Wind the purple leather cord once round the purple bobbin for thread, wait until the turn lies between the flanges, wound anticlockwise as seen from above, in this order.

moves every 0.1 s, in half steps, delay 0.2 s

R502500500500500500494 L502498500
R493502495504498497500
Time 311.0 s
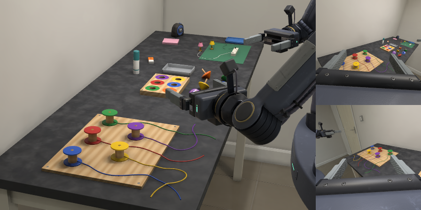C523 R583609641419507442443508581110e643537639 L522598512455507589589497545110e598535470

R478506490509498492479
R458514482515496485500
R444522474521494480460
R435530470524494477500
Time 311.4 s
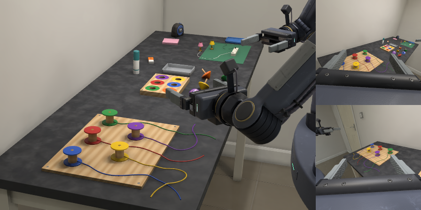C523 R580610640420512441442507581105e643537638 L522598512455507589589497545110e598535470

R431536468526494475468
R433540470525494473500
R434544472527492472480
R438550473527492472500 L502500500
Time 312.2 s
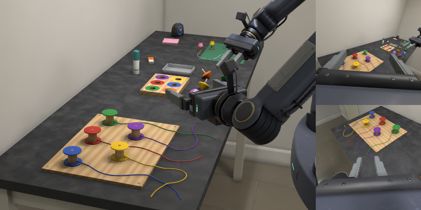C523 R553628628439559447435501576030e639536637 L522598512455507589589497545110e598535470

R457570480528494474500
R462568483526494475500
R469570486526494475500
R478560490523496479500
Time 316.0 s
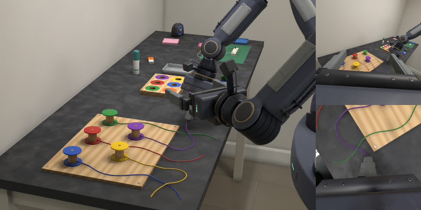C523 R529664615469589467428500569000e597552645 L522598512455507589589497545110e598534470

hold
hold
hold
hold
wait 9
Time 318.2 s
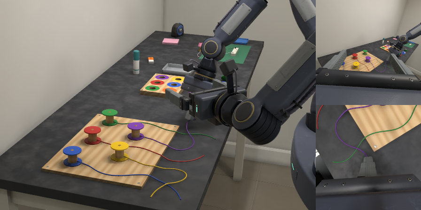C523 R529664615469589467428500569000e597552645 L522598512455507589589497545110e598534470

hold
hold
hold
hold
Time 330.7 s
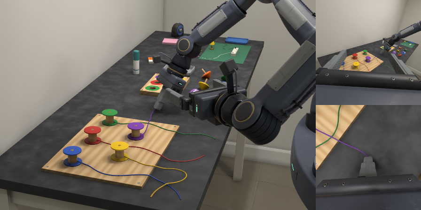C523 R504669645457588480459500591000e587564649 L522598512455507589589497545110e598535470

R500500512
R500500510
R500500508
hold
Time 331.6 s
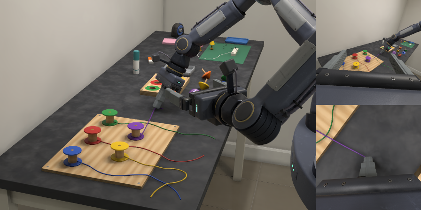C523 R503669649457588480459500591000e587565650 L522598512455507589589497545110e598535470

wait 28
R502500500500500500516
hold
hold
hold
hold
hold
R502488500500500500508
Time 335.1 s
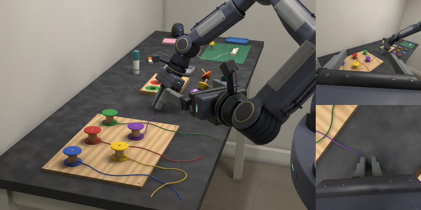C523 R503669649457588480459500591016e587566650 L522598512455507589589497545110e598535470

R504472499
R509450496500500500521
R517432493e532458488
R528422488500500500532e544448485
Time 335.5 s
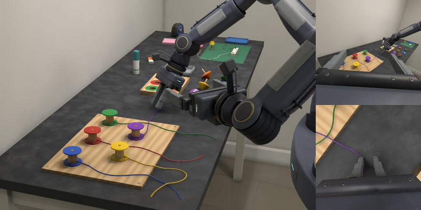C523 R503667649457588480459500591024e587564650 L522598512455507589589497545110e598535470

R540420486e553444482
R549428480500500500531e557444479
R557436479e559448478
R555450479e553458482
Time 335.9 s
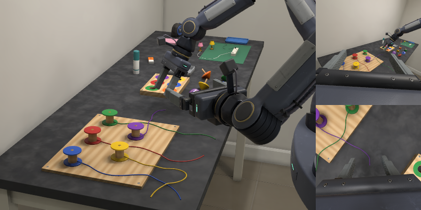C523 R507654647457588481459500591066e596554646 L522598512455507589589497545110e598535470

R544464483e542470486
R530478488e527484491
hold
hold
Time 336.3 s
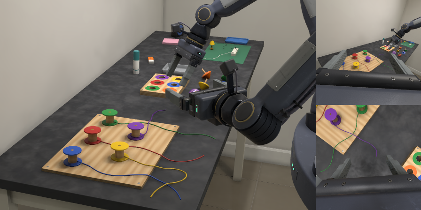C523 R519641643456588481460500591090e608544642 L522598512455507589589497545110e598535470

hold
hold
hold
hold
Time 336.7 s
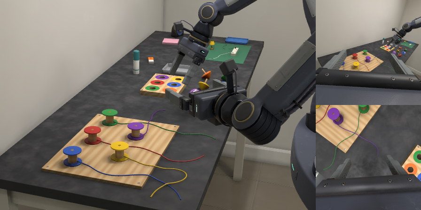C523 R520640642457588481459500591090e609544642 L522598512455507589589497545110e598535470

hold
hold
hold
hold
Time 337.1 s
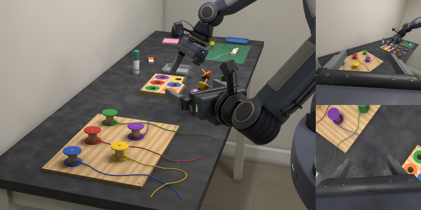C523 R520640642457588481459500591090e609544642 L522598512455507589589497545110e598535470

hold
hold
hold
hold
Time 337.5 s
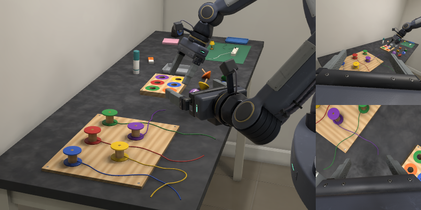C523 R520640642457588481459500591090e609544642 L522598512455507589589497545110e598535470

hold
hold
hold
hold
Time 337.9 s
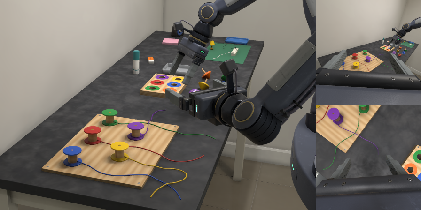C523 R520640642457588481459500591090e609544642 L522598512455507589589497545110e598535470

done
